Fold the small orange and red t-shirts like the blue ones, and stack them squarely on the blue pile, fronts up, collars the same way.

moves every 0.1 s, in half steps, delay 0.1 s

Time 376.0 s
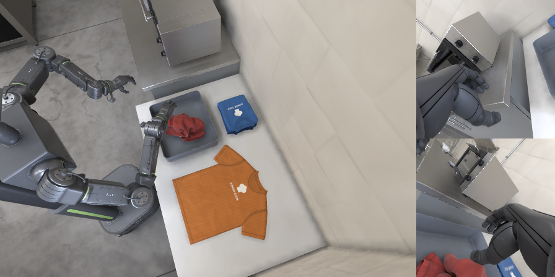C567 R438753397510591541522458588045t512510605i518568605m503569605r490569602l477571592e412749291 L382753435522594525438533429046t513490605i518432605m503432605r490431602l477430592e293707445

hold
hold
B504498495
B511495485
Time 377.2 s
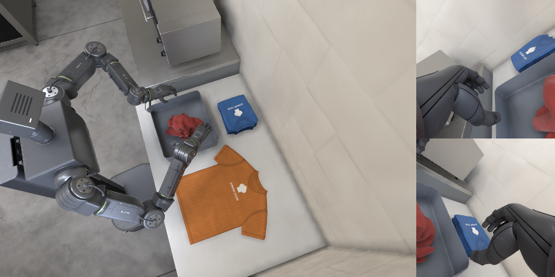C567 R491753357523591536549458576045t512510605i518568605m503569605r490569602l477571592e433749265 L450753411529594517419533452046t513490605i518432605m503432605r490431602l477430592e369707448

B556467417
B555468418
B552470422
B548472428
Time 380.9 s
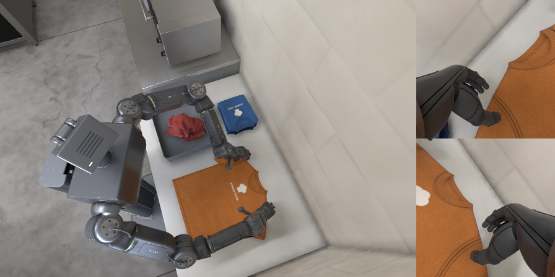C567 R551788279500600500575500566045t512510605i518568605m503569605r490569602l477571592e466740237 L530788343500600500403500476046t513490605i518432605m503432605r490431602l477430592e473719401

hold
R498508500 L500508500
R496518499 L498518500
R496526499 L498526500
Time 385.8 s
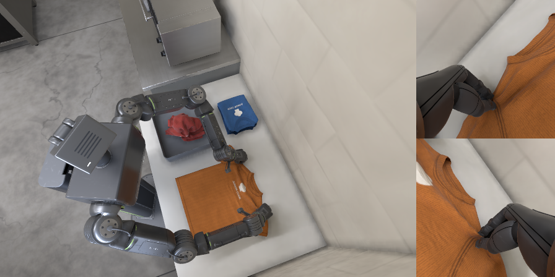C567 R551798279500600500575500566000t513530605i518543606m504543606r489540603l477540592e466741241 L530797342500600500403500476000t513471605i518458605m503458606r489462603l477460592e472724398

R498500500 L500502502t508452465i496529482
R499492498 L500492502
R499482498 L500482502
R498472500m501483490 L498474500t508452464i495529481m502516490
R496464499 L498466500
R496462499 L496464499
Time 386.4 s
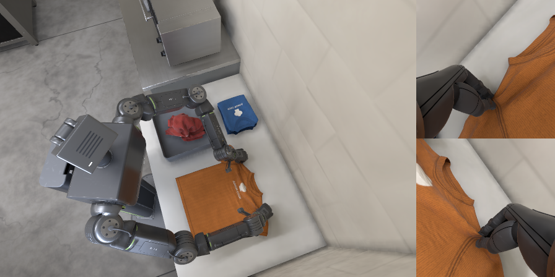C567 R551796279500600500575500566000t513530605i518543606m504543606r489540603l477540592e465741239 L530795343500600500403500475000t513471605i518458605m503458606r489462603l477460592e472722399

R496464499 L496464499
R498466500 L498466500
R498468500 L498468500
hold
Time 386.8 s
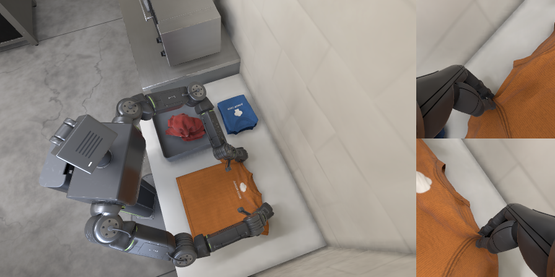C567 R551790279500600500575500566000t513530605i518543606m503543606r489540603l477540592e465741237 L530790343500600500403500476000t513470605i518458605m503458606r489462603l477460592e472720400

R498486500
hold
L498498500
hold
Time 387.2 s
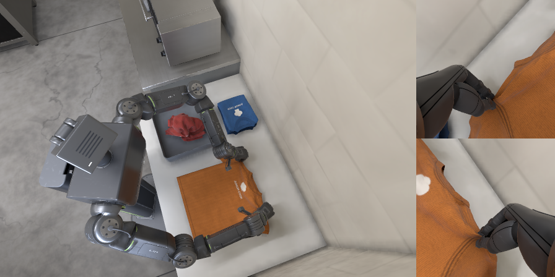C567 R551788279500600500575500566000t513530605i518543606m503543606r489540603l477540592e465740237 L530788343500600500403500476000t513470605i518458605m503458606r489462603l477460592e472720401

hold
L498496500
R496490499e504490501 L498490500e505486497
R496478499e504478501 L498478500e505474497
R498462500e503460503 L498462501e505460497
R498446500e503448503 L498446500e502448499
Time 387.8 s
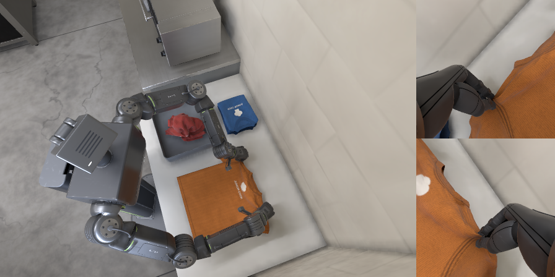C567 R551787279500600500575500566000t513530605i518543606m503543606r489540603l477540592e465738237 L530786343500600500403500476000t513470605i518458605m503458606r489462603l477460592e473716401

R498432500e504440501 L498432501e502440500
R496430499e504438501 L498430500e502438499
R496430499e504436501 L498430500e502438499
R498436500e503436503 L498436500e503440497
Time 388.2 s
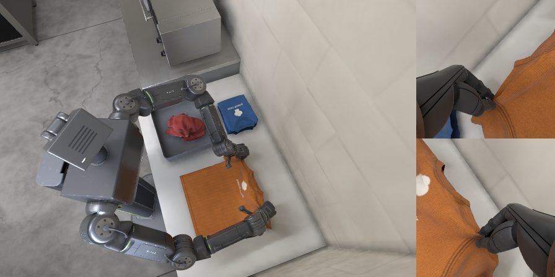C567 R551777279500600500575500566000t513530605i518543606m503543606r489540603l477540592e466729236 L530776343500600500403500475000t513470605i518458606m503458606r489462603l477460592e473707401

R498438500e503438505 L498438500e500440498
R498440500e503438505 L498440500e501442496
R498440500e503438505 L498440500e501442496
R496438499e503438503 L496438499e503440497
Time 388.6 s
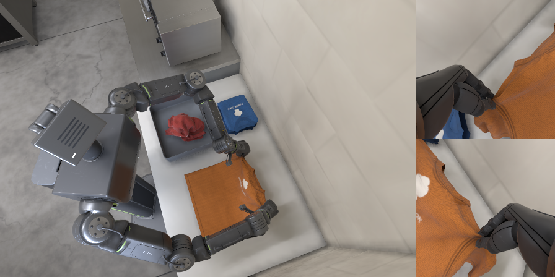C567 R551767279500600500575500566000t513530605i518543606m503543606r489540603l477540592e466720236 L530767343500600500403500475000t513470605i518458606m503458606r489462603l477460592e473698401

R496438499e503438503 L496440499e503440497
R496438499e503438505 L496438499e502440499
R498438500e503438505 L498438500e500440498
R498440500e503438505 L498440500e501442496
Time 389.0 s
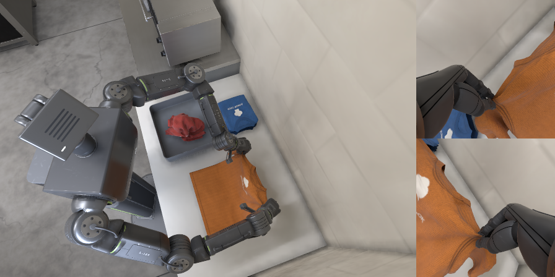C567 R551759279500600500575500566000t513530605i518543606m503543606r489540603l477540592e466713236 L530759343500600500403500476000t513470605i518458606m503458606r489462603l477460592e473690401

R498440500e505438505 L498442501e501442496
R498446500e502440507 L498448501e501446496
R496458499e502446507 L498458500e501452494
R496474499 L498474500
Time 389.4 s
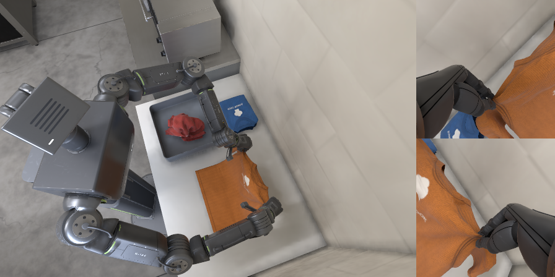C567 R551749279500600500575500566000t513530605i518543606m503543606r489540603l477540592e466701236 L530749343500600500403500476000t513470605i518458606m503458606r489462603l477460592e473679401

hold
hold
hold
hold
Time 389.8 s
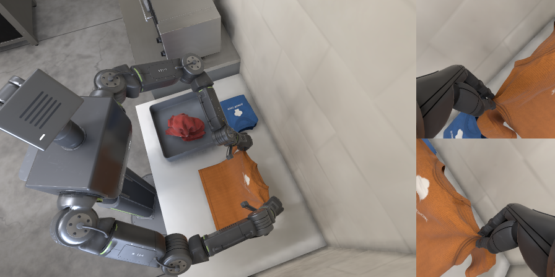C567 R551747279500600500575500566000t513530605i518543606m503543606r489540603l477540592e465699237 L530747343500600500403500476000t513470605i518458606m503458606r489462603l477460592e473678401

hold
R495482497503502497500 L496482499501502496500
R493464496506502493500 L494466499502504492500
R488442491512504486500 L493442494504508484500
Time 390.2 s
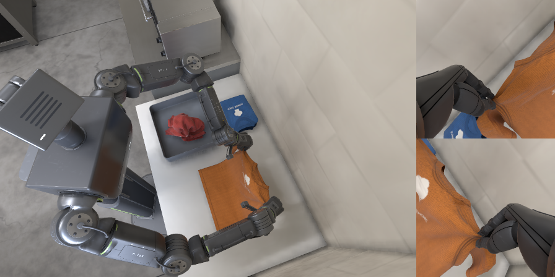C567 R551746279501600501575499566000t513530605i518543606m503543606r489540603l477540592e465699236 L530746343501600500403501476000t513470605i518458606m503458606r489462603l477460592e473677401

R482426487514506483500 L492426492503512478500
R478416482517506480500i496470481 L492416490504514474500
R474410479518508478500 L495412488505514472500e498470518
R471412476520508478500 L497414487505514470500e501468515
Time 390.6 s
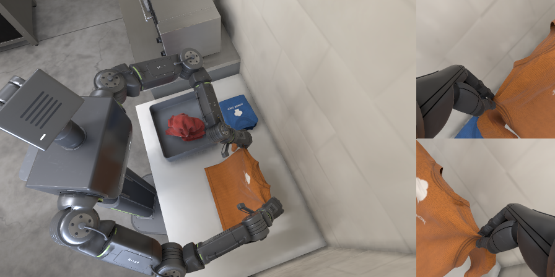C567 R549735278510599508577488563000t513530605i518543606m503543607r489540603l477540592e461701230 L530735342512599502402512482000t513470605i518458606m503458606r489462603l477460592e472675404

R469412476520508476500 L498414485505514470500e501470513
R465414473520508476500 L500416484505516470500
R462418470518508476500 L500418482503518470500
R457420467518508478500 L505422479501522469500
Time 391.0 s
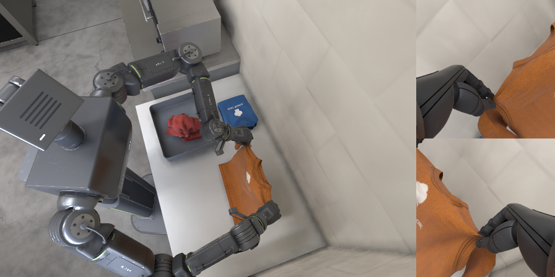C567 R545720273525595518577470556000t513531605i518544606m503544607r489540603l477540592e452704220 L531720339530595503405530491000t513470605i519457606m503458606r489462603l477460592e472669407

R453424464516510477500 L511424474499524471500
R449428463513510479500 L515428471498526475500
R446432460513512481500 L520432468497526477500e504476501
R442436459513512481500 L524436461497526477500
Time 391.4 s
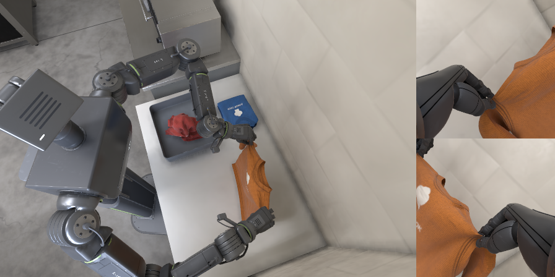C567 R539710269536591523575458550000t513531605i518544606m503544607r489540603l477540592e446705214 L533710335542591498409542502000t514470605i519457606m503458606r489462603l477460592e471667408

R439440456513512481500 L529438456498526475500
R437444454513512479500 L533444450498528475500
R435450453513512479500 L536448445496528474500
R435458455512512478500 L539460442496530476500
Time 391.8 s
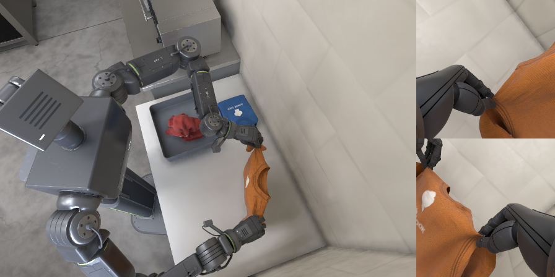C567 R529700261548583527573445541000t513531605i518544606m503544607r489540603l477540592e432706206 L539700327553584489417554515000t514469604i519457606m503458606r489462603l477460592e473664407

R434468457511512482500 L540468436495530478500
R438476460508512485500 L544476430496528483500e526502463
R445482466505510489500 L541482432495524486500e529500456
R461488476504508493500 L529488447496516491500
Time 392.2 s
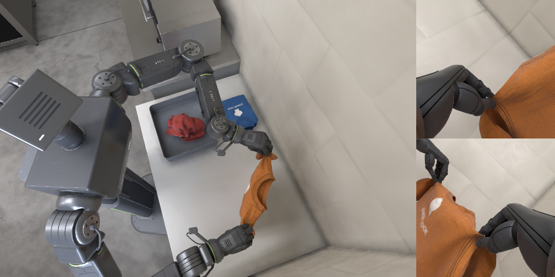C567 R521695255556578527570437534000t513531605i518544606m503544607r489540603l477540592e422706203 L545696318559578480426562525000t514469604i519457606m503457606r489462603l477460592e475664404

L516492469497510495500
hold
hold
hold
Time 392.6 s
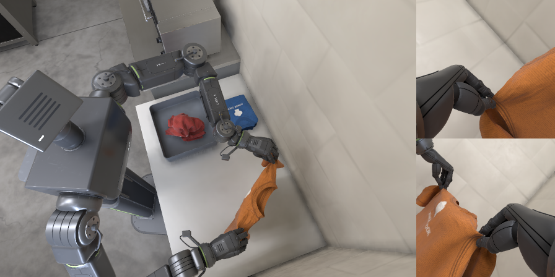C567 R518694252559576527569435531000t513532605i518544606m503544607r489540603l477540592e416706202 L548694312560577476429564528000t514469604i519457606m503457606r489462603l477460592e478664399

hold
hold
hold
hold
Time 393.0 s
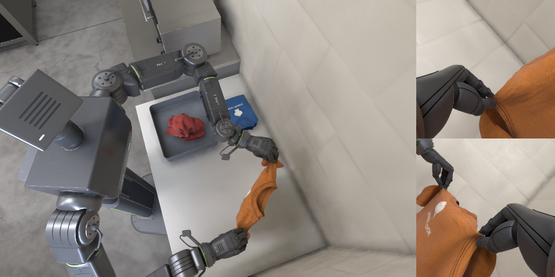C567 R518694253559576527570435531000t513532605i518544606m503544607r489540603l477540592e416706202 L548694312560576476429564528000t514469604i519457606m503457606r489462603l477460592e478664399

hold
hold
hold
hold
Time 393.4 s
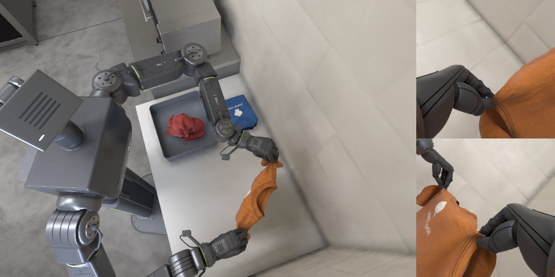C567 R518694253559576527570435531000t513532605i518544606m503544607r489540603l477540592e416706202 L548694312560576476429564528000t514469604i519457606m503457606r489462603l477460592e478664399

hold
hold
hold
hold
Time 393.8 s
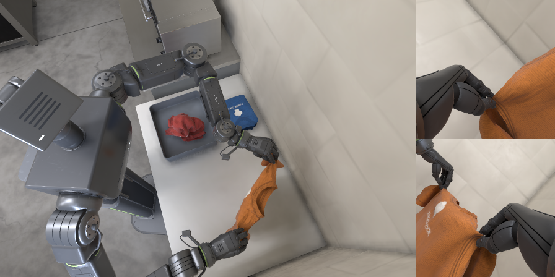C567 R518694253559576527570435531000t513532605i518544606m503544607r489540603l477540592e416706202 L548694312560576476429564528000t514469604i519457606m503457606r489462603l477460592e478664399

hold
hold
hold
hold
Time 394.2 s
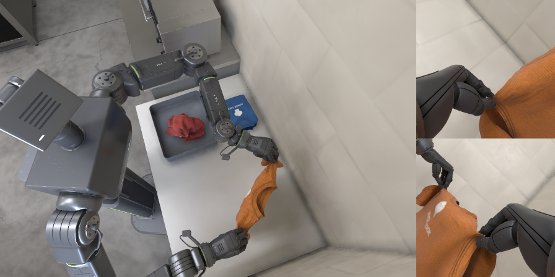C567 R518694253559576527570435531000t513532605i518544606m503544607r489540603l477540592e416706202 L548694312560576476429564528000t514469604i519457606m503457606r489462603l477460592e478664399

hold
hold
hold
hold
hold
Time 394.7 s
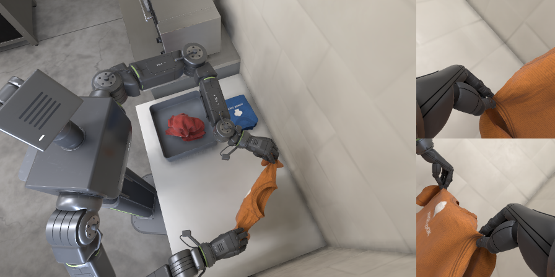C567 R518694253559576527570435531000t513532605i518544606m503544607r489540603l477540592e416706202 L548694312560576476429564528000t514469604i519457606m503457606r489462603l477460592e478664399

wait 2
R482496491501502496500 L510496478499506496500
R469492484501506494500 L522492452499512494500
R458492477502508492500 L532492430498518493500
R457492475504510493500 L534490422498520493500
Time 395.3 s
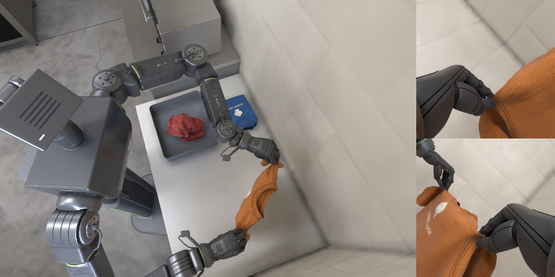C567 R516694252560575526569434530000t513532605i518544606m503544607r489540603l477540592e413706201 L550694310560576474430565529000t514469604i519457606m503457606r489462603l477460592e479665397

R457494475504510493500 L535492418496522493500e528506435
R461494476504510493500 L535494418496522491500e527506431
R462496478502510492500 L535496418496522491500
R466498479502510492500 L533498417496520493500
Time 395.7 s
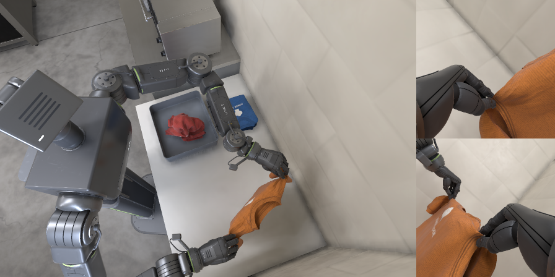C567 R510693247564572524568431526000t513532605i518545606m503544607r489540603l477540592e404707202 L555693296559573466436568536000t514469604i519456606m503457606r490462603l477460592e483666388

R470500480501508494500 L529498416495518495500
R472500479501508494500 L527500416495516495500
R476500480501508496500 L523500415497516495500
R479502478501508496500 L521502415497516495500
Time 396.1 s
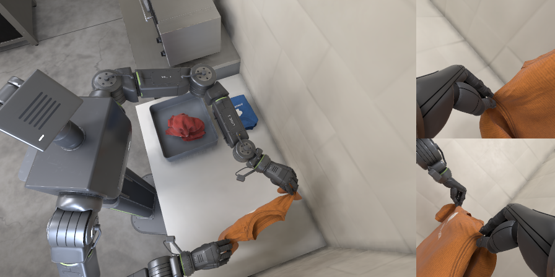C567 R505693243568570522566428521000t513532605i518545606m503544607r489540603l477540592e395708204 L561693281558570458443571541000t515469604i519456606m503457606r490462603l477460592e487669373

R480504481501508496500 L519502412497516495500
R482504481501508494500 L517504414497514495500e501516403
R487504486 L514506425497512495500
R490504489501504496500 L508502442497510497500
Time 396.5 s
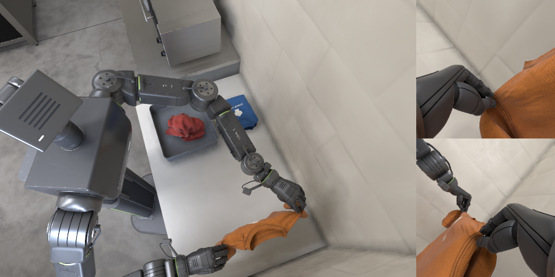C567 R503693240571568519566427518000t513532605i518545606m503544607r489540603l477540592e390708206 L565694267555568452448573545000t515469604i519456606m503458606r490462603l477460592e487671359

L504502468
hold
R496498501500502500500
L498498501
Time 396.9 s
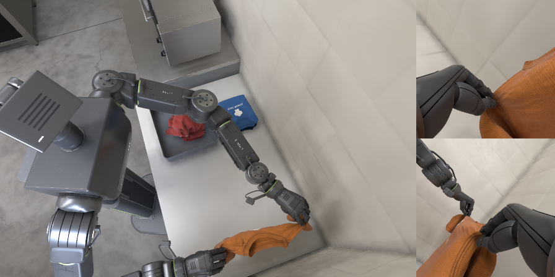C567 R502694239572567519565426517000t513532605i518545606m503544607r489540603l477540592e389708207 L566694261554567450450574546000t515469604i519456606m503458606r490462603l477460592e487672354

hold
hold
hold
R497498503
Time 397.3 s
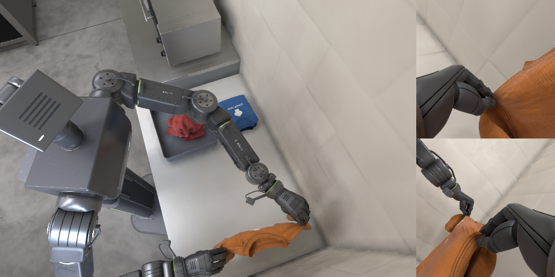C567 R502694238572567518565426516000t513532605i518545606m503544607r489540603l477540592e389708207 L566694261554567450450574546000t515469604i519456606m503458606r490462603l477460592e487672354

hold
hold
hold
hold
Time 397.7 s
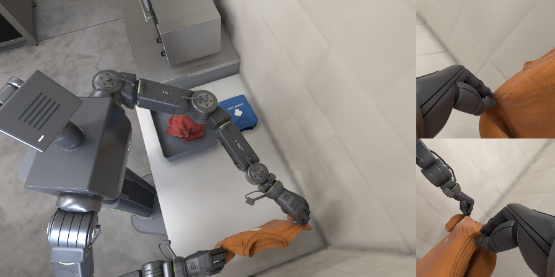C567 R502694239572567518565426516000t513532605i518545606m503544607r489540603l477540592e389709207 L566695261554567450450574546000t515469604i519456606m503458606r490462603l477460592e487672354

hold
hold
hold
hold
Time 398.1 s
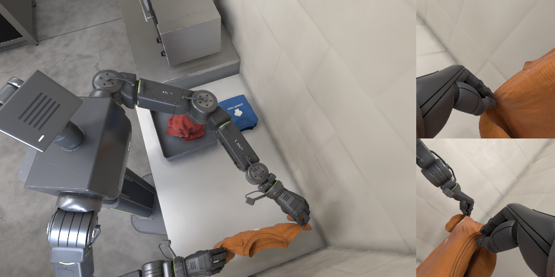C567 R502694239572567518565426516000t513532605i518545606m503544607r489540603l477540592e389709207 L566695261554567450450574546000t515469604i519456606m503458606r490462603l477460592e487672354

hold
hold
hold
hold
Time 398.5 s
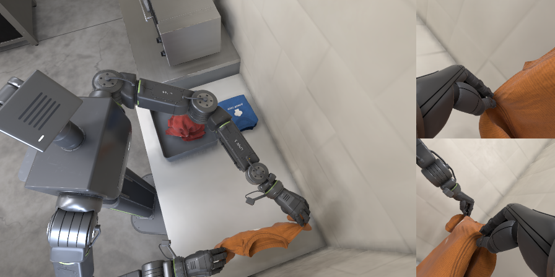C567 R502694239572567518565426516000t513532605i518545606m503544607r489540603l477540592e389709207 L566694261554567450450574546000t515469604i519456606m503458606r490462603l477460592e487672354

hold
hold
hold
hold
